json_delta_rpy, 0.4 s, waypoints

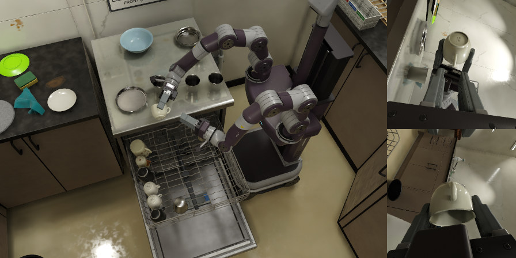R 628 -36 973, 63 77 -10, -21 29 93, 68. L 535 29 953, 65 -74 14, 1 19 98, 26. Base. Camera 753 857 2241, -16 -50 -85, -95 31 0

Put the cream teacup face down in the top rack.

{"right": {"position": {"x": -0.2, "y": -0.3, "z": 0.2}, "rotation": {"roll": 0.0, "pitch": 0.0, "yaw": 0.1}, "grip": 0.62}, "left": {"position": {"x": 43.0, "y": -45.6, "z": 15.1}, "rotation": {"roll": -4.3, "pitch": -2.3, "yaw": -0.1}}, "base": {"forward": 0.0, "left": 0.2, "turn_left": 0.0}}
